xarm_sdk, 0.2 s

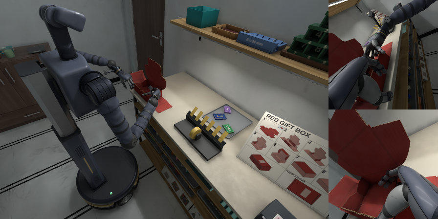R 519 -21 72, 13 94 -31, 99 -14 -1, 86, tips 8 -32 112, 24 68 125, 5 70 125, -10 40 66, -18 33 79. L 414 127 73, 9 -26 -96, -29 92 -27, 46, tips 15 -17 125, 24 -77 125, 6 -79 126, -10 -40 66, -21 -39 59. Base. Camera -147 -823 807, 53 52 -67, 71 -70 2
right.set_servo_cartesian([519.1, -21.1, 71.9, -178.0, -71.9, 80.1])
right.set_gripper_position(765)
right.move_thumb(8.1, -32.2, 111.9)
right.move_index(23.8, 68.1, 125.2)
right.move_middle(5.4, 70.3, 125.4)
right.move_ring(-9.8, 40.1, 66.5)
right.move_little(-18.4, 32.7, 78.8)
left.set_servo_cartesian([414.0, 127.3, 72.8, -164.2, 0.3, -162.5])
left.set_gripper_position(412)
left.move_thumb(15.0, -16.5, 124.6)
left.move_index(23.5, -76.8, 125.1)
left.move_middle(6.1, -79.2, 125.7)
left.move_ring(-9.9, -40.0, 66.2)
left.move_little(-21.4, -38.7, 59.4)
base.move(0.0, 0.0, 0.0)

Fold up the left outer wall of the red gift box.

right.set_servo_cartesian([518.3, -22.8, 52.6, -167.9, -72.6, 70.5])
right.set_gripper_position(737)
right.move_thumb(0.9, -29.4, 112.2)
right.move_index(23.9, 67.8, 125.4)
right.move_middle(1.1, 69.4, 125.3)
right.move_ring(-9.7, 40.3, 66.5)
right.move_little(-17.6, 32.9, 78.8)
left.set_servo_cartesian([425.3, 188.8, 84.9, -162.0, 0.0, -165.0])
left.set_gripper_position(410)
left.move_thumb(15.1, -16.3, 124.6)
left.move_index(23.5, -76.9, 125.1)
left.move_middle(6.0, -77.2, 125.7)
left.move_ring(-10.0, -40.0, 65.6)
left.move_little(-21.2, -38.6, 59.3)
